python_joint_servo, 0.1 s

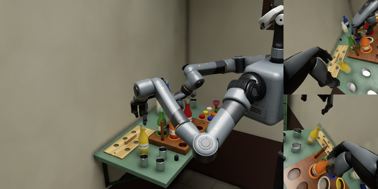R joints 74 14 -65 87 -134 70 -134, 460 224 177, 2 -1 -100, 77 63 1, 21, tips 17 30 123, 25 67 124, 6 67 124, -14 43 56. L joints -15 59 33 123 76 -83 -8, 444 456 249, -1 1 -100, -94 34 1, 67, tips 17 -4 124, 27 -87 125, 6 -88 125, -13 -41 66. Torso joints 706. Base. Camera -596 1237 960, 73 -55 -41, -62 -78 -5
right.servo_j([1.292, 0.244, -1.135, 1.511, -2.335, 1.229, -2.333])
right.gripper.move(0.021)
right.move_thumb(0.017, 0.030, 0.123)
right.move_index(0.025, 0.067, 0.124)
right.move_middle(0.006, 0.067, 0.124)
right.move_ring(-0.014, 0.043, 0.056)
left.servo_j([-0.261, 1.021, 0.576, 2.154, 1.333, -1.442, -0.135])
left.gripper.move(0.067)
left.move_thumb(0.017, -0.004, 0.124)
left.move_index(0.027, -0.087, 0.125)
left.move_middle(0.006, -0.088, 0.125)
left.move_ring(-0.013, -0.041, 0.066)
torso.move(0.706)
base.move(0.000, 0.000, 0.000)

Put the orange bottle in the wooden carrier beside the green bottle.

right.servo_j([1.300, 0.249, -1.128, 1.518, -2.326, 1.239, -2.334])
right.gripper.move(0.032)
right.move_thumb(0.017, 0.024, 0.123)
right.move_index(0.026, 0.073, 0.124)
right.move_middle(0.006, 0.073, 0.124)
right.move_ring(-0.014, 0.042, 0.061)
left.servo_j([-0.184, 1.040, 0.456, 2.108, 1.349, -1.392, -0.204])
left.gripper.move(0.049)
left.move_thumb(0.017, -0.015, 0.124)
left.move_index(0.026, -0.077, 0.125)
left.move_middle(0.006, -0.077, 0.125)
